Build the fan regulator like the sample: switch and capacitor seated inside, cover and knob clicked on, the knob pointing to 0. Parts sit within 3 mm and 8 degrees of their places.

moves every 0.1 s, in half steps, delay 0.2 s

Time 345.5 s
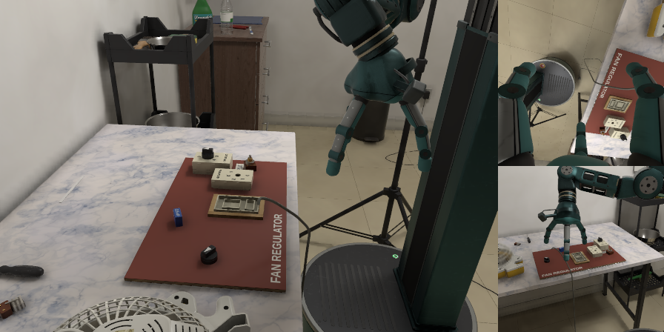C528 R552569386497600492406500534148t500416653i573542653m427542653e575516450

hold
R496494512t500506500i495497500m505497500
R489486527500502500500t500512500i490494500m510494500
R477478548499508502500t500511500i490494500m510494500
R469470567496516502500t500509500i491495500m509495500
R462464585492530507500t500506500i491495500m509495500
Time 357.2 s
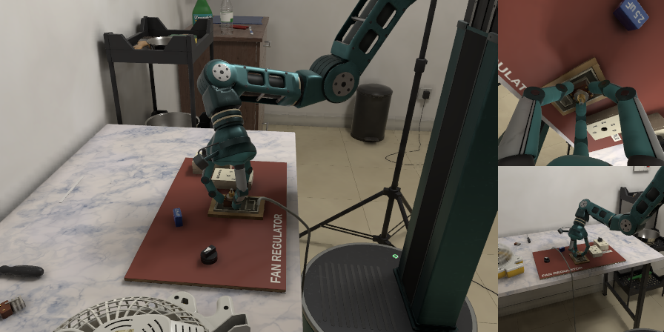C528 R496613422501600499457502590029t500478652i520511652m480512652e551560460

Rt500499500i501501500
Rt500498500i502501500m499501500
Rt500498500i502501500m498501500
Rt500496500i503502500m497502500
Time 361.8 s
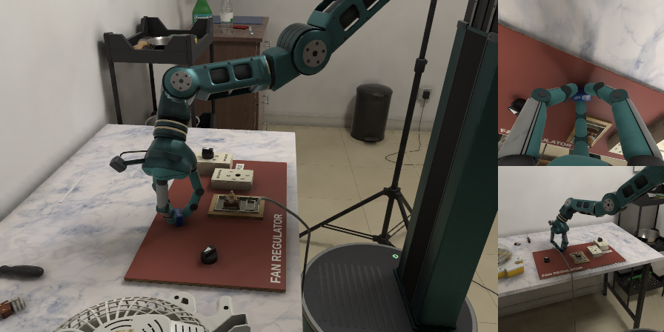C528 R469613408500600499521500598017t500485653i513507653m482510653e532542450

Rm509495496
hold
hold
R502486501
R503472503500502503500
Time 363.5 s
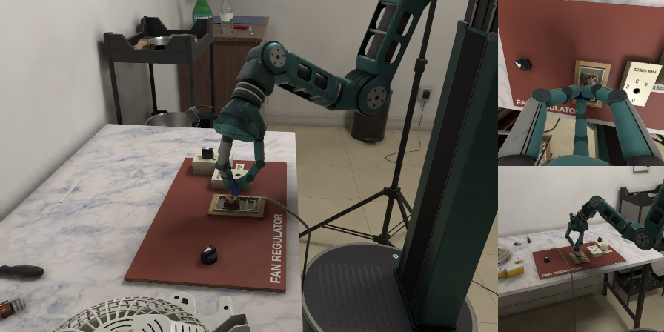C528 R498600419490599491550513586010t500488650i509505650m484509652e570568465

R513540506
R505526504
R500514500
R498508499
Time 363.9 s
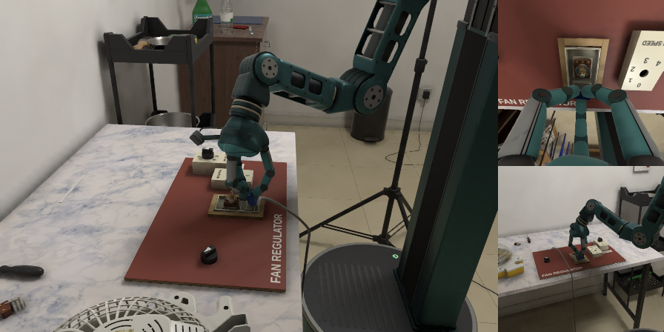C528 R504608421507600497556498583010t500488650i509505650m484509652e568567464

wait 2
R500502500
hold
R504502501501500506500
R509502502501500508500
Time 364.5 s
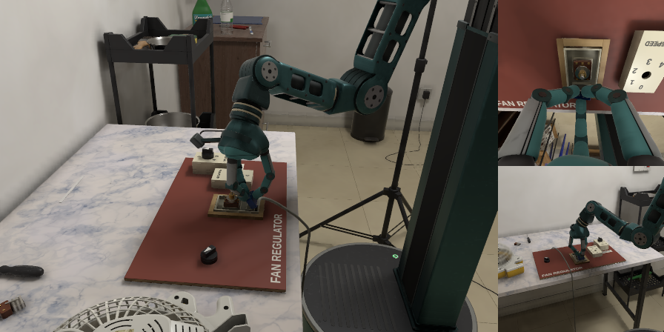C528 R504609421507600497556498583010t500488650i508505650m484509652e568568464

R509502502
hold
R503504500500500500500
hold
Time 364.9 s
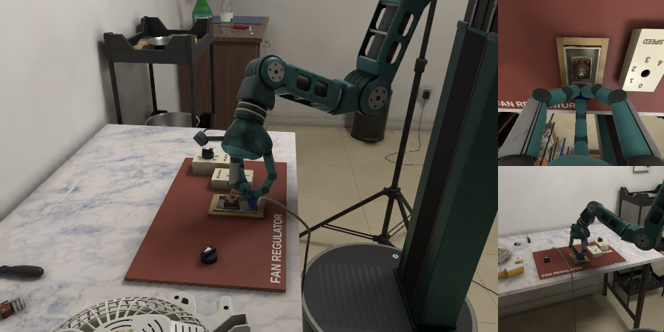C528 R505609421503600497556500583010t500488650i508505650m484509652e571568465

R503504500499500502500
R506504499493500512500
R511506499488500521500
R512506502491500518500
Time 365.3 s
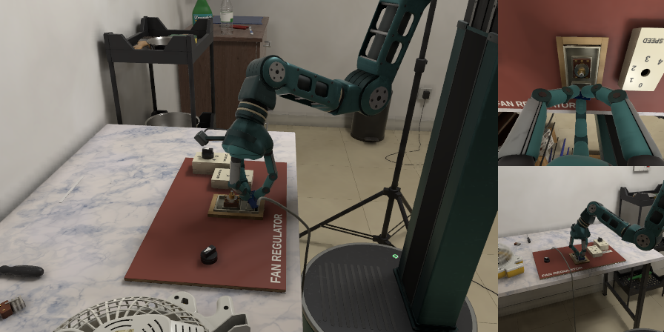C528 R505609421503600497556501583010t500488650i508505650m484509652e571568465

R510510503498500506500
R501514498506500489500
R495516496510500478500
R497514497509500479500
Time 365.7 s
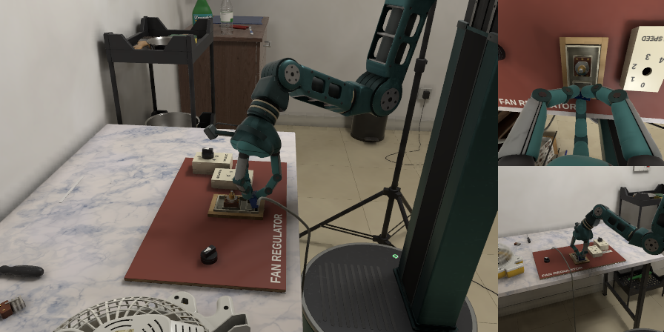C528 R506609422492599492556512582010t500488650i508505649m484509652e578570468

hold
hold
R507508501491502498500
R506506502483504496500
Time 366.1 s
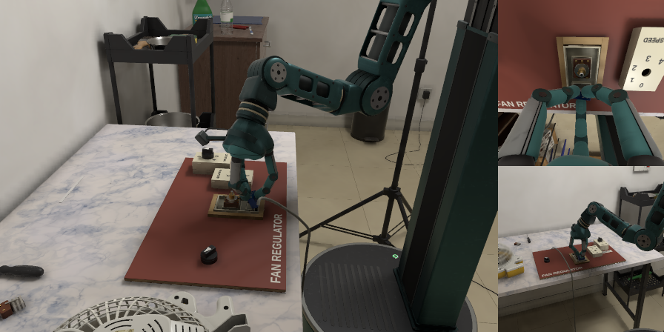C528 R505609421502600497557501582010t500489650i509505649m484509652e572569465

R503508505
R501510506496500499500
R507512501507500511500
R512514497513500518500
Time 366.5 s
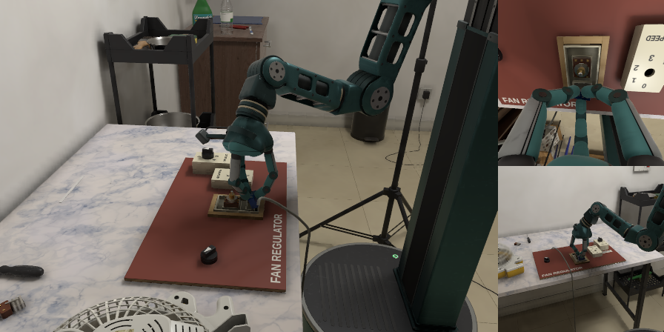C528 R505609422503599489558507581010t500489650i508505649m484509652e573569467

R511514499512500514500
hold
R504516501
hold
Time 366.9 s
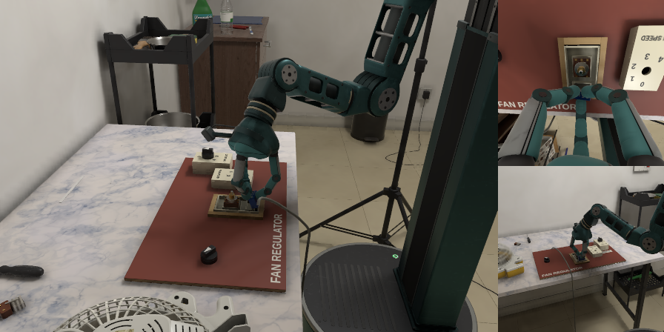C528 R506609421494600495557508582010t500489650i508505649m484509652e577570467

R504514501500500497500
R504510501493500492500
R503506503487502487500
R500508503489502488500
